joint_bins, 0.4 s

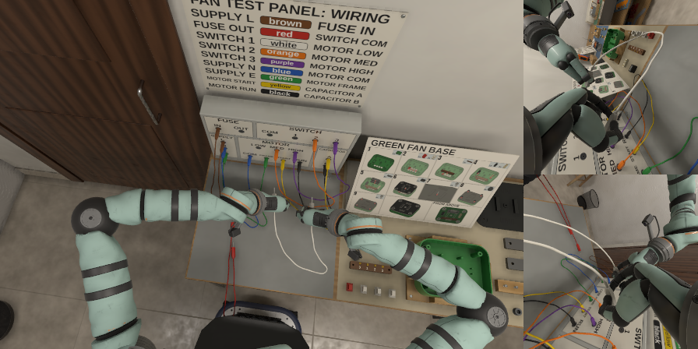R joints 74 70 -54 123 97 -57 -17, 479 -105 253, 56 4 -83, -7 100 0, 1, tips 15 29 90, 17 48 91, 5 38 52. L joints 104 52 -88 111 87 -45 10, 497 -6 227, 44 4 -90, -8 100 1, 0, tips 15 -29 90, 15 -47 91, 5 -38 53. Torso joints 243. Base. Camera 223 -11 1146, 35 5 -93, 14 -99 0

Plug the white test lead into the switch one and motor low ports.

154 78 117 60 140 112 119 0 129 134 124 129 123 125 128 128 128 100 137 136 85 189 135 24 0 128 128 128 128 128 128 128 128 128 128 128 128 128
